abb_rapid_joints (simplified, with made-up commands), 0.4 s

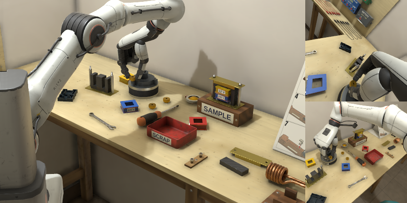R joints 41 48 51 2 108 -140, 640 -339 87, 2 -1 -100, 49 87 0, 7, tips 22 46 177, 22 87 178, 10 62 91, -14 59 81, -31 59 73. Torso joints 371. Base. Camera -1066 -262 799, 90 -8 -43, -8 -100 1
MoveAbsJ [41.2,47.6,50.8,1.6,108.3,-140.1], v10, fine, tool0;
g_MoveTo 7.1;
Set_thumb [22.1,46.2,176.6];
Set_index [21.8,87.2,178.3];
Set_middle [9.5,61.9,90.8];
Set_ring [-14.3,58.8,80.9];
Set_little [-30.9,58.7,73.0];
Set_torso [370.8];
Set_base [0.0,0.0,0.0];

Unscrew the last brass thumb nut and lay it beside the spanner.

MoveAbsJ [40.2,57.4,33.9,-11.4,128.4,-156.2], v200, fine, tool0;
g_MoveTo 0.0;
Set_thumb [21.1,58.2,173.6];
Set_index [23.8,75.0,174.8];
Set_middle [9.5,64.1,88.4];
Set_ring [-14.5,60.7,79.4];
Set_little [-30.3,58.6,72.6];
Set_base [0.0,-0.1,0.0];
